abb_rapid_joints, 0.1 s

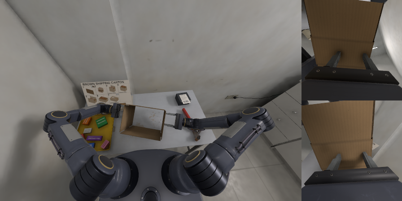R joints 55 66 21 109 49 59 -20, 390 -127 195, 23 97 0, 81 -20 55, 68. L joints 46 76 32 73 19 85 15, 457 156 195, -23 -97 -1, 81 -20 55, 71. Torso joints 590. Base. Camera 48 -3 866, 61 -2 -79, -4 -100 0
T_ROB_R: MoveAbsJ [54.9,65.6,21.1,109.2,49.5,58.9,-20.2], vmax, fine, tool0;
T_ROB_R: g_MoveTo 68.5;
T_ROB_L: MoveAbsJ [46.3,76.2,32.5,72.8,18.7,84.9,14.7], vmax, fine, tool0;
T_ROB_L: g_MoveTo 70.7;
Set_torso [590.0];
Set_base [0.0,0.0,0.0];

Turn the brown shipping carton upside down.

T_ROB_R: MoveAbsJ [56.8,65.7,18.3,110.9,53.4,59.4,-12.5], vmax, fine, tool0;
T_ROB_L: MoveAbsJ [38.5,80.0,29.2,66.0,20.5,88.5,27.6], vmax, fine, tool0;
T_ROB_L: g_MoveTo 70.6;
